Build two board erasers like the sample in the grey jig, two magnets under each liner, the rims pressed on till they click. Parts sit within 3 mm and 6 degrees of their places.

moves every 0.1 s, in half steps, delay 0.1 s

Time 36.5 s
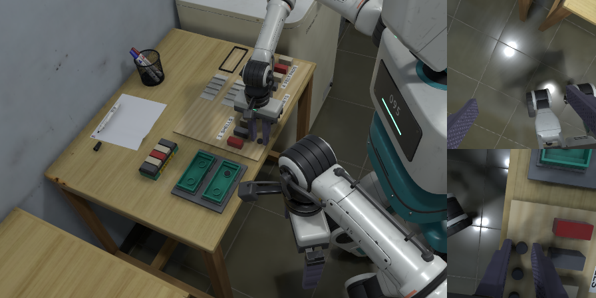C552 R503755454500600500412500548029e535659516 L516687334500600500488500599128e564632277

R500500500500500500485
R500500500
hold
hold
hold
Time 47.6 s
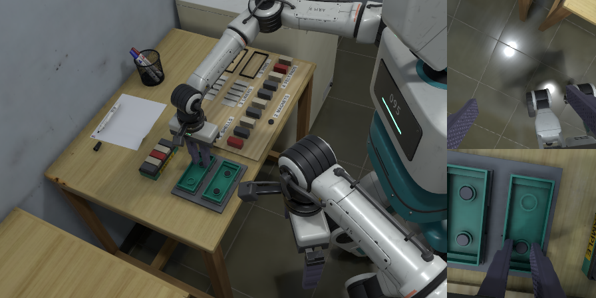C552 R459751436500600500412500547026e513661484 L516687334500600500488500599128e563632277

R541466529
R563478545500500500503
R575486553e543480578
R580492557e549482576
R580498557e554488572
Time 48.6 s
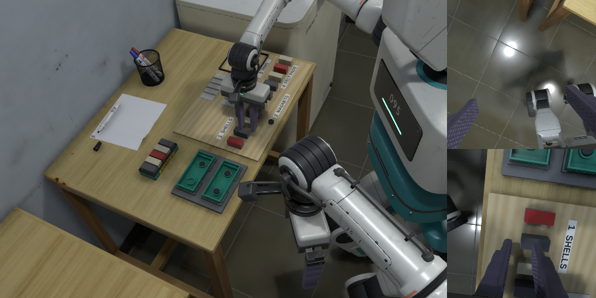C552 R497745462499600500412499548029e538656518 L516687334500600500488500599128e564632277

R572518550
R559522540
R539524528
R521520514
R507510505
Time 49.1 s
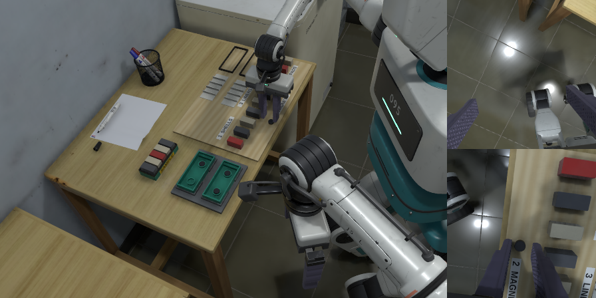C552 R513751473500600500412500548029e557662530 L516687334500600500488500599128e564632277

hold
hold
R500500500
R500506500
R500516500
R500520500
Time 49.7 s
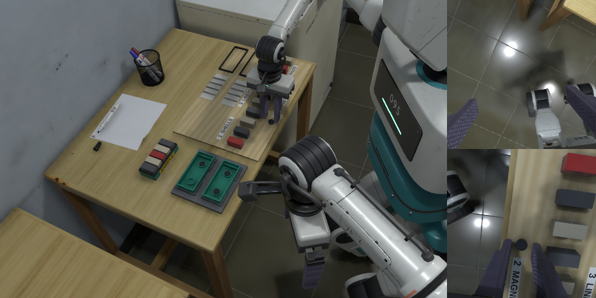C552 R513752473500600500412500548029e557662529 L516687334500600500488500599128e564632277

R500516500
R500510500
hold
hold
R500500500500500500485
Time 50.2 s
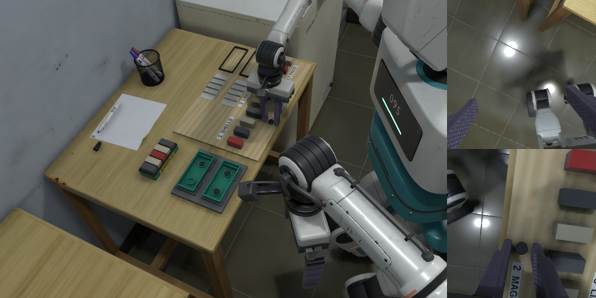C552 R513756473500600500412500548029e556663529 L516687334500600500488500599128e564632277

hold
hold
hold
R496496495
R479472483e480482490
R458448466
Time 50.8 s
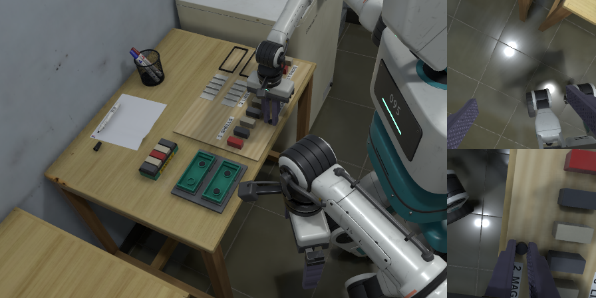C552 R512755472500600500412500548017e554661528 L516687334500600500488500599128e564632277

R441450450
R428464437
R421476432500498500500
R419484429
R419488429
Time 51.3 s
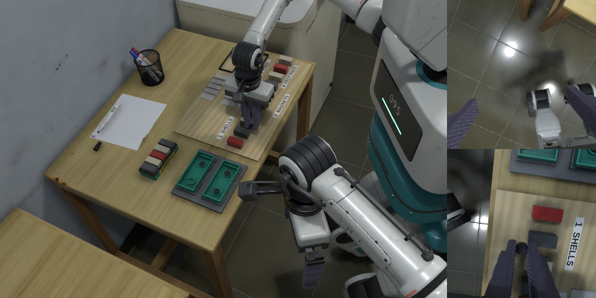C552 R493744456500600500412500547017e532655513 L516687334500600500488500599128e563632277

R417492430e433488421
R419496432
R419500432
R417504430
R419506432
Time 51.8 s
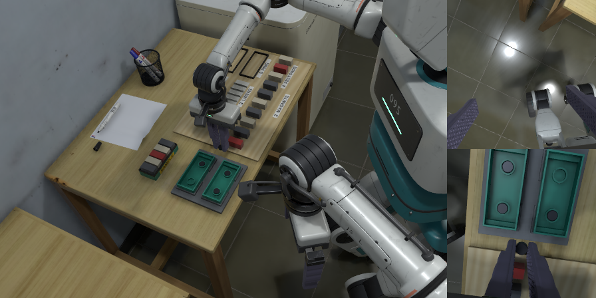C552 R473742439501600500412500547017e518654494 L516687334500600500488500599128e563632277

R424512435
R433518443
R448522459
R467524477
R484516492
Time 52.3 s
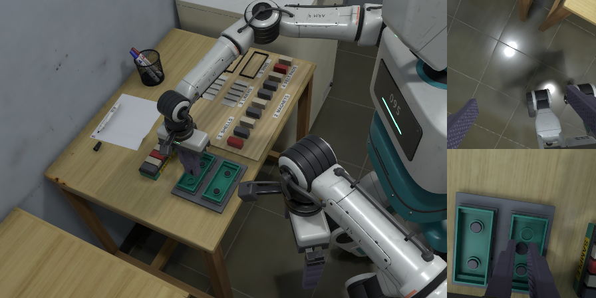C552 R453747421501600500412501547017e509663467 L516687334500600500488500599128e564632277

hold
R498500501
hold
hold
hold
hold
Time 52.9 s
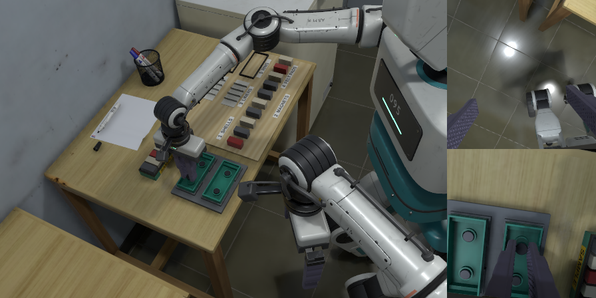C552 R452748421500600500412500547017e509663467 L516687334500600500488500599128e563632277

R498500501
hold
hold
hold
R503512500
R503524500
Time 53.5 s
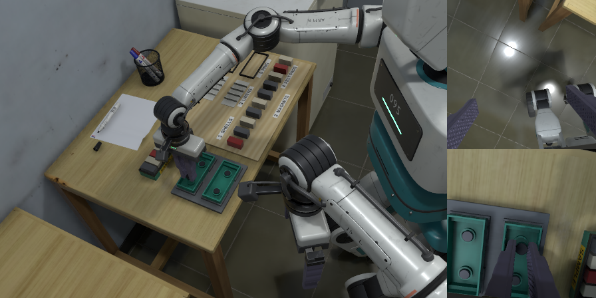C552 R451748421500600500412500547017e509663467 L516687334500600500488500599128e564632277

R500524500
R498516501
R500512500
R500508500
hold
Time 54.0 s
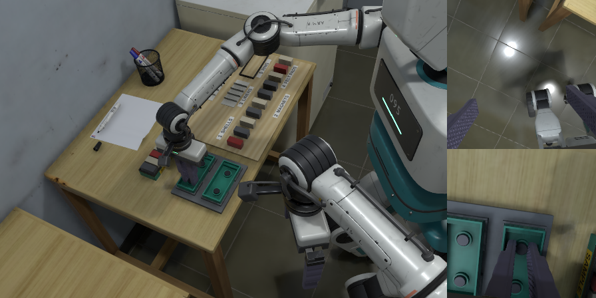C552 R452753421500600500412500547017e509666466 L516687334500600500488500599128e564632277

hold
R498502501500500500509
hold
R500502500
hold
R500490500
R500470500
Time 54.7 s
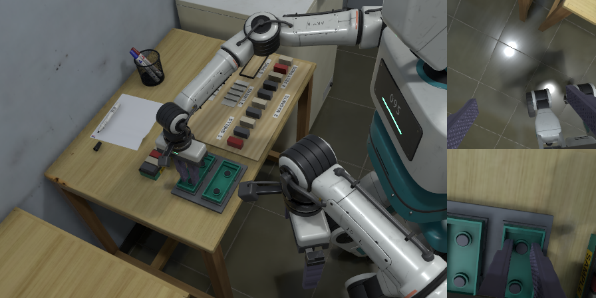C552 R452754421500600500412500547026e509666466 L516687334500600500488500599128e564632277

R505460513500490500500
R515466539500476500500
R522476561500466500510
R528484575499464498500
R530490578499464498500
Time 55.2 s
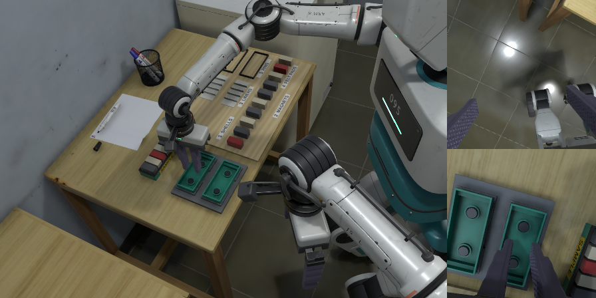C552 R455745431499600500404499529026e512660481 L516687334500600500488500599128e564632277

R530494578500464500500e531482575
R530496578502464499500
R532498579500464497500
R530500581500464497500
R529500579502462499500
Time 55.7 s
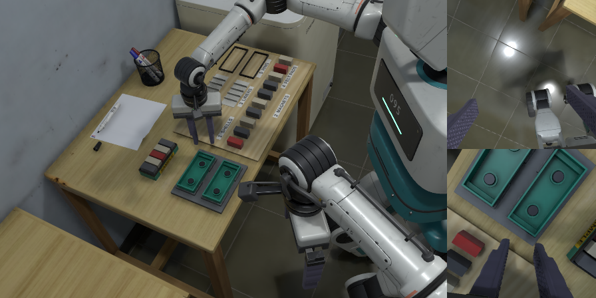C552 R464744453500600500400500494036e522657501 L516687334500600500488500599128e564632277

R530500578500462500500
R532500579500464500500
R530502581502464499500
R530504578502464499500
R530504578502464499500
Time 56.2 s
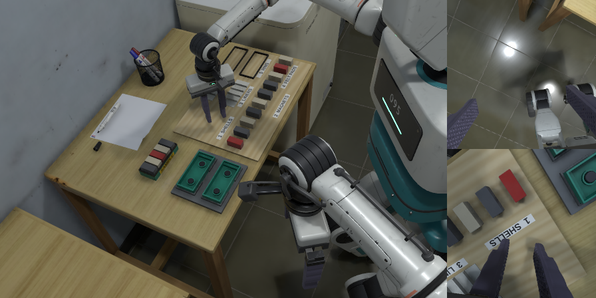C552 R473744475500600500409499459036e536659517 L516687334500600500488500599128e564632277

R530506581502464499500
R530508581500464500500
R530510578500462500500
R530512573502462499500
R526516569502464499500
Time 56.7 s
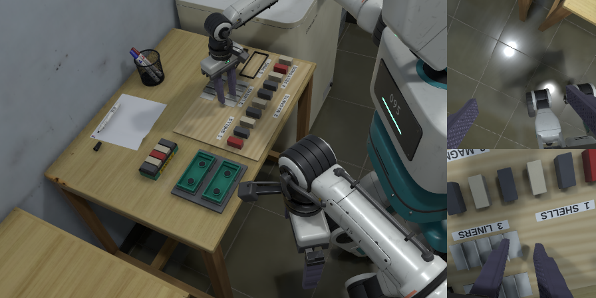C552 R481746497499600500429499430036e550661527 L516687334500600500488500599128e564632277

R522520557500464500500
R514522537500464500500
R508516519502472499500
R503508508
R500502503500498500500e498494497
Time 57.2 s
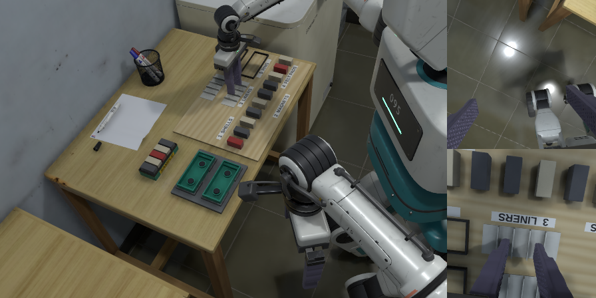C552 R486751508500600500453500412036e555663529 L516687334500600500488500599128e564632277

hold
R499498498
hold
R499506498
R499518498
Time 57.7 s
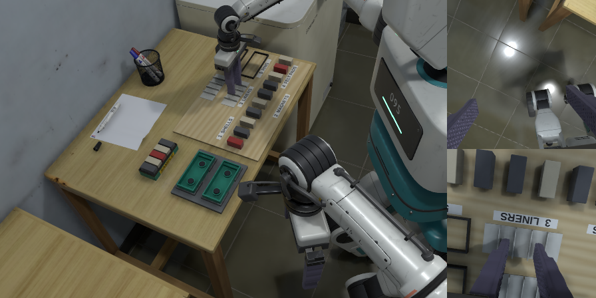C552 R486751509500600500453500412036e555662529 L516687334500600500488500599128e563632277

R499524498
R500520500
R503512500
R500504500
hold
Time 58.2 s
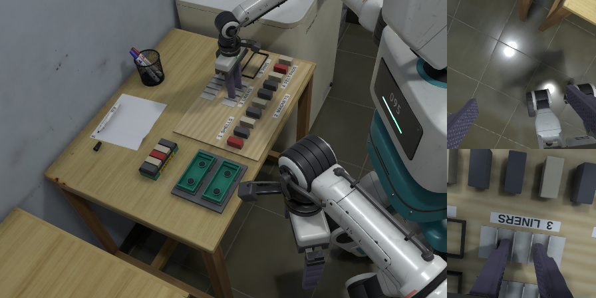C552 R486756508500600500453500412036e554663528 L516687334500600500488500599128e563632277

R500500500500500500486
hold
hold
hold
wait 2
R499496496
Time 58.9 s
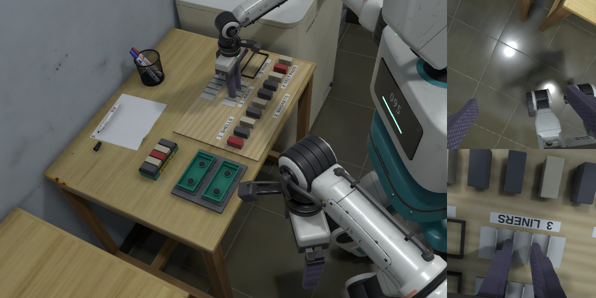C552 R486756508500600500453500412026e554663528 L516687334500600500488500599128e563632277

R496476472
R491456443
R490458419
R489470405e459484476
R488480400e447480468
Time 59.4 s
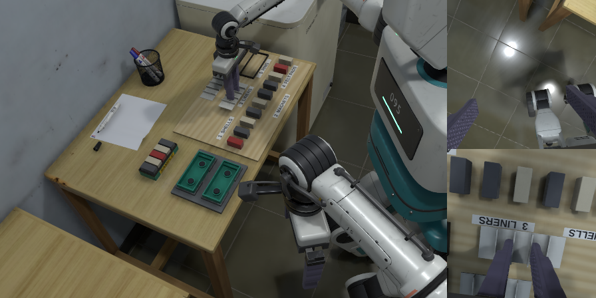C552 R484748494500600500453500412026e548660525 L516687334500600500488500599128e563632277

R487486399e447484465
R488490397e442494459
R487492396e444492455
R487496396
R487496399500498500500
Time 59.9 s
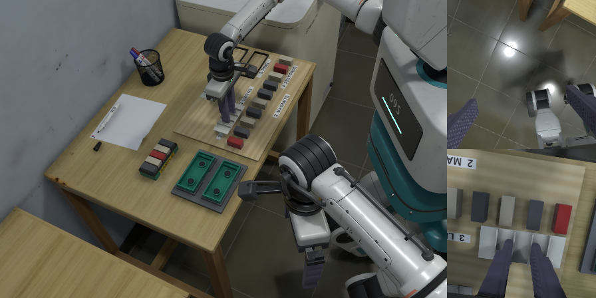C552 R481745468500600500453500412026e535658516 L516687334500600500488500599128e563632277

R488498397
R488500397
R485502397
R487504399
R488508403
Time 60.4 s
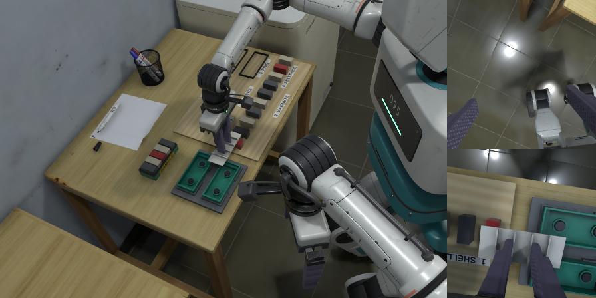C552 R476744437501600501454501411026e517658493 L516687334500600500488500599128e563632277

R491512413e468504426
R492516435
R494516459
R498510481
R499504496
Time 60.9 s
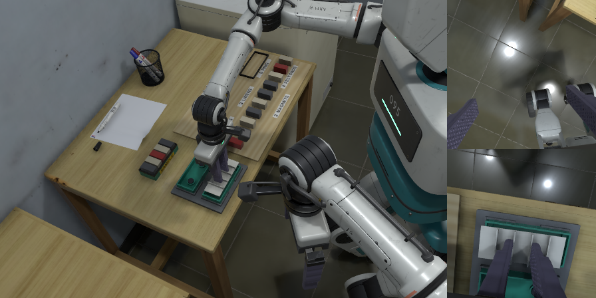C552 R474748419500600501453501412026e512659480 L516687334500600500488500599128e564633277

R500500500
hold
hold
R498502501
R498504501500502500500
R500508500
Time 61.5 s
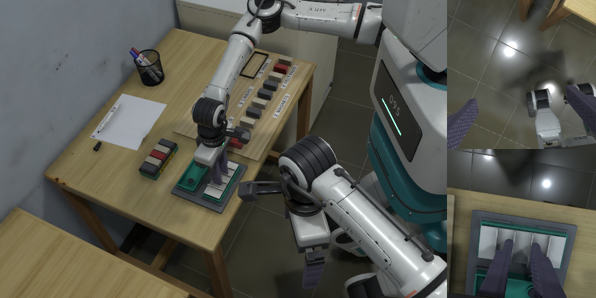C552 R474749418500600500453500412026e511660480 L516687334500600500488500599128e564633277

R499512498
hold
R500504500
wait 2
R500510500
R500518500
R500528500
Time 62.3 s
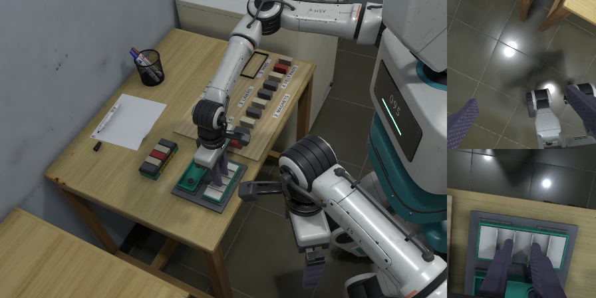C552 R474750418500600500453500412026e511661479 L517686334500600500488500599128e564632277

R501538502
R501546502
R501548502
R502542503
R502538503
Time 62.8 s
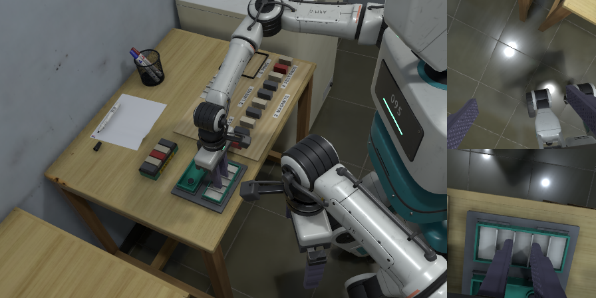C552 R474752418500600500453500412026e511662479 L517686334500600500488500599128e564632277

R502524503
R502510503
R501500502
R501490502
R501490502500500500500
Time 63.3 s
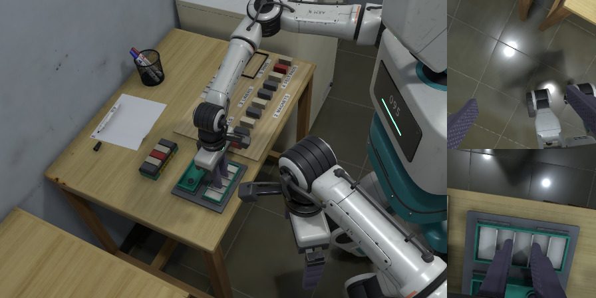C552 R474752418500600500453500412026e511662479 L516687334500600500488500599128e564633277

R502494499
hold
hold
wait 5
R502506499
R502510499500500500510
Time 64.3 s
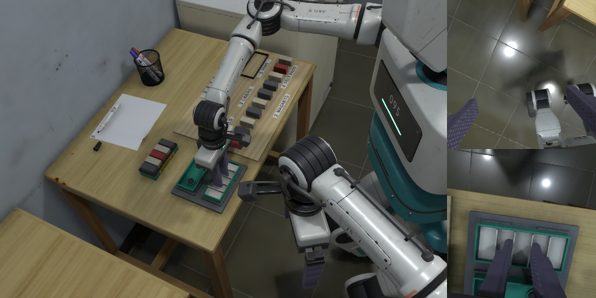C552 R474751418500600500453500412026e511662480 L516687334500600500488500599128e564633277

R500508500500500500507
hold
hold
hold
R500500500
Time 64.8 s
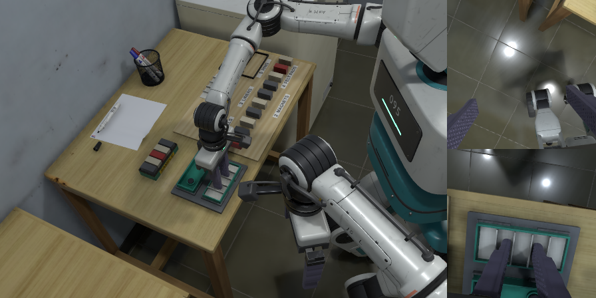C552 R474752418500600500453500412033e511662479 L516687334500600500488500599128e564633277

R500498500
R500482500
R499468506
R497466532
R495470565500500500503
R494480586e527486567
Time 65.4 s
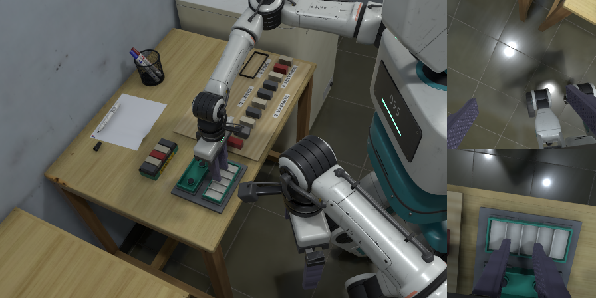C552 R474746423499600500453500412033e512659483 L516687334500600500488500599128e564633277

R494488596e531486565
R495494601
R494496599
R492496600
R492498600
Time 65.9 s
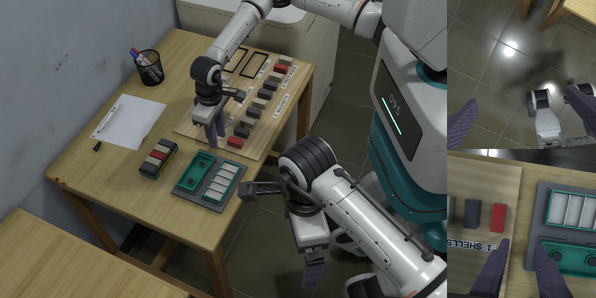C552 R472743450499600500453499412036e522657501 L516687334500600500488500599128e564632277

R492500600
R494500599
R494502599
R494504599e531498529
R494506599
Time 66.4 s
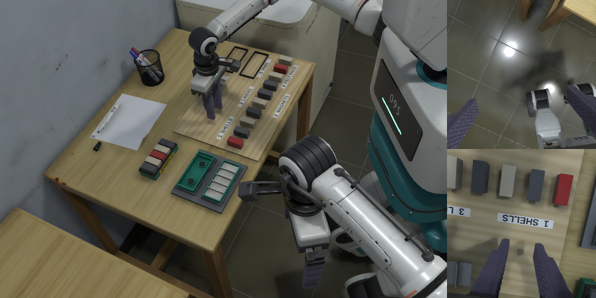C552 R470743481500600500453500412036e535658516 L516687334500600500488500599128e564632277

R492506600
R493510602
R492512597
R495516591
R494520581
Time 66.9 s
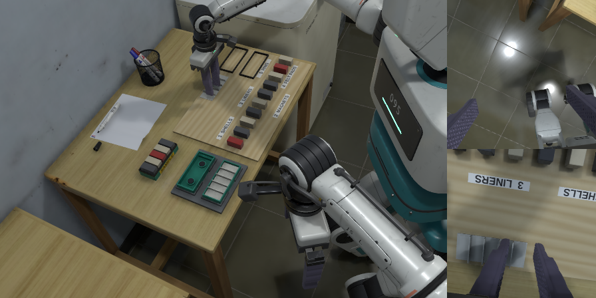C552 R468746506500600500453500412036e540661520 L516687334500600500488500599128e564632277

R496522559
R498522537
R498514517
hold
hold
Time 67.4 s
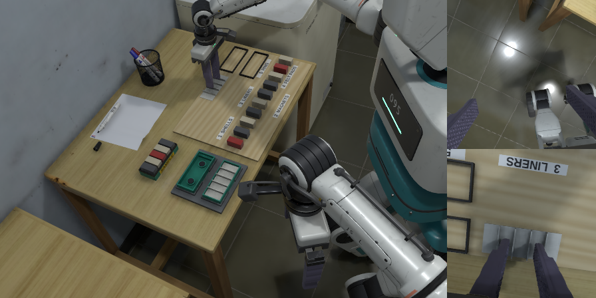C552 R468751518500600500453500412036e541663521 L516687334500600500488500599128e564632277

hold
R500514500
R500526500
R502526499
R502516499
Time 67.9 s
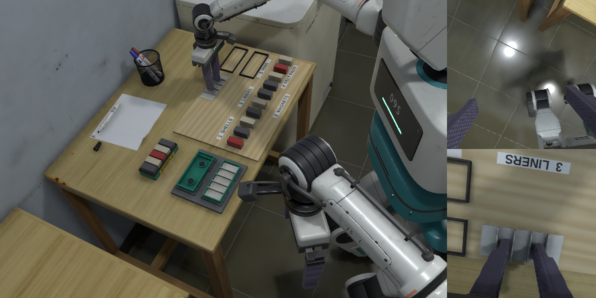C552 R468754518500600500453500412036e540664520 L516687334500600500488500599128e564632277

R500508500
hold
R500500500
R501498502500500500486
hold
R500500500
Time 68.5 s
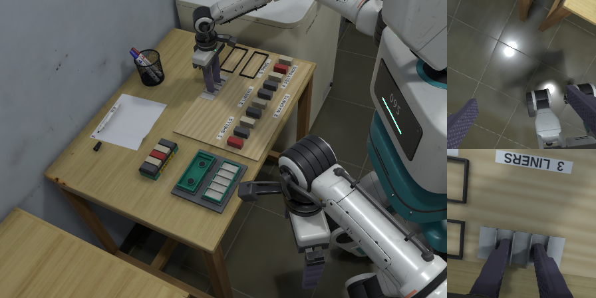C552 R468756518500600500453500412036e540665520 L516687334500600500488500599128e564632277

hold
hold
hold
R499496496
R496478472
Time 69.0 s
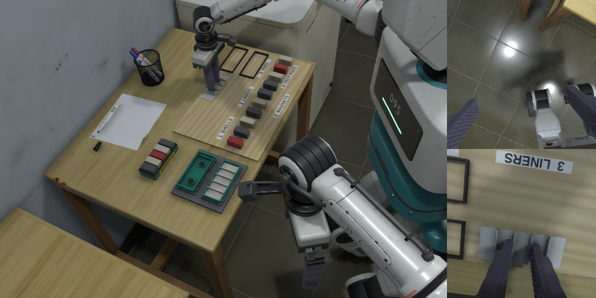C552 R468756518500600500453500412026e540665520 L516687334500600500488500599128e564632277

R492458445
R488458420e485478487
R489470405e474482480
R487480399e469488473
R487486399499500498500e464490467
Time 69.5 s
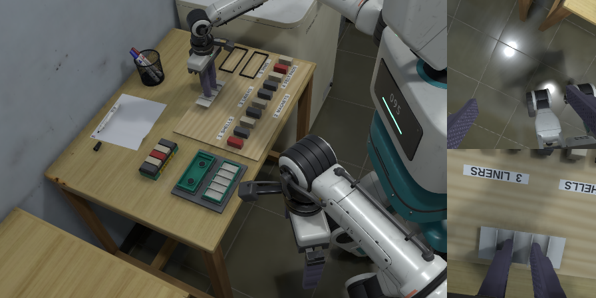C552 R465747498499600501453500412026e535660516 L516687334500600500488500599128e563632277

R487488399e459490461
R488492397
R488496397
R485496397
R485498397
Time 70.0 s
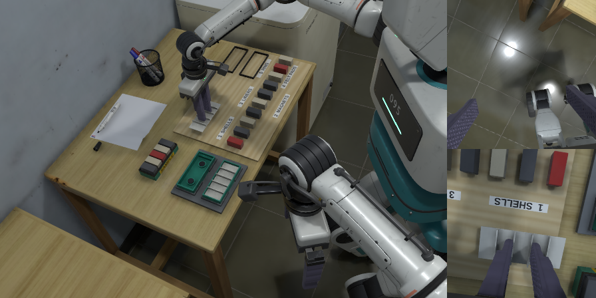C552 R462744469500600500453501412026e523659504 L516687334500600500488500599128e563632277

R485500397
R485502397
R487504399
R488508403e469502428
R489512415
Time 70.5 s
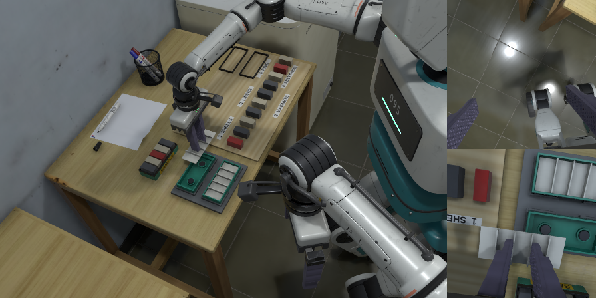C552 R458745443501600500453501412026e515660489 L516687334500600500488500599128e563632277

R491516436
R494518459
R495510481
hold
R500500500
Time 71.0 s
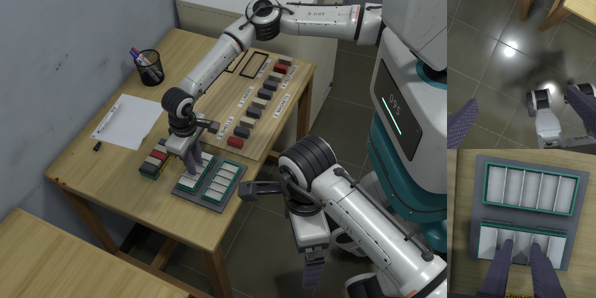C552 R456748428500600500453500412026e510662476 L516687334500600500488500599128e563632277

hold
hold
R501502502
R500504503
R498508501
R500510500
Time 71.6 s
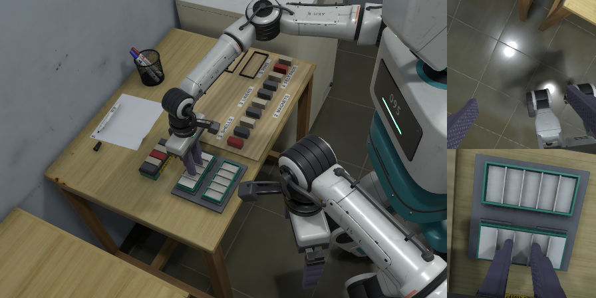C552 R455749428500600500453500412026e510663476 L516687334500600500488500599128e564632277

R500508500
R500504500
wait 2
R500512500
R500520500
R500528500
R501536502
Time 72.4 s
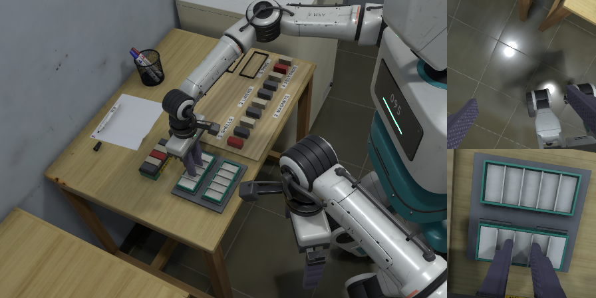C552 R455751428500600500453500412026e510664476 L517686334500600500488500599128e564632277

R503540500
R503544500
R503544500
R503542500
R503526500
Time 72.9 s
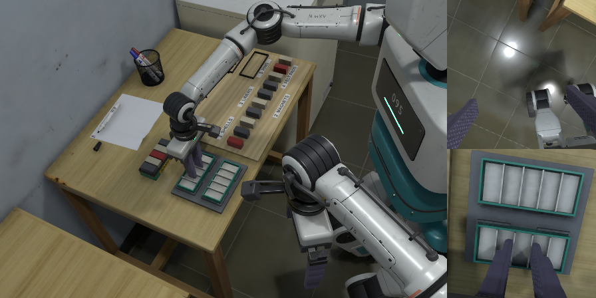C552 R455752428499600500453500412026e510665475 L517686334500600500488500599128e563632277

R503510500
R503500500
R503490500
hold
R499492498
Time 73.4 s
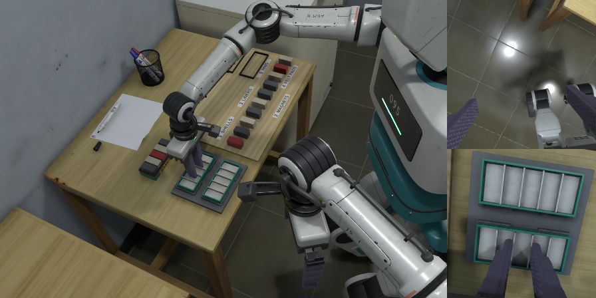C552 R456751428500600500453500412026e510664476 L516687334500600500488500599128e564632277

hold
hold
R500500500
hold
R500506500
R500510500500500500510
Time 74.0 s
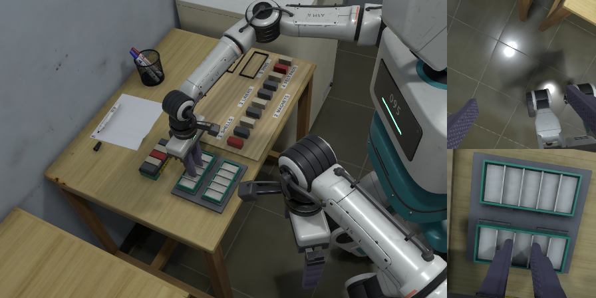C552 R455751428500600500453500412026e510664476 L516687334500600500488500599128e564632277

R500508500500500500507
hold
hold
hold
hold
